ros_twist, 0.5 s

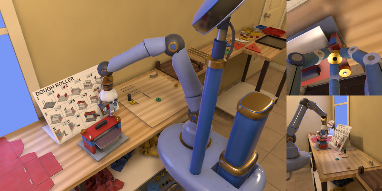R 426 261 142, 0 0 -100, -76 -65 0, 21, tips 0 -18 146, 16 9 146, -16 9 146. Base. Camera -398 738 909, 62 -53 -58, -65 -76 -1

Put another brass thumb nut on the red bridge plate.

twist: {linear: {x: 0.001, y: -0.001, z: -0.017}, angular: {x: 0.01, y: 0.00, z: -0.35}}
gripper: {position: 0.005}
thumb: {thumb_x: 0.000, thumb_y: 0.000, thumb_z: 0.000}
index: {index_x: 0.000, index_y: 0.000, index_z: 0.000}
middle: {middle_x: 0.001, middle_y: -0.002, middle_z: -0.001}
cmd_vel: {linear: {x: 0.000, y: 0.000}, angular: {z: 0.000}}
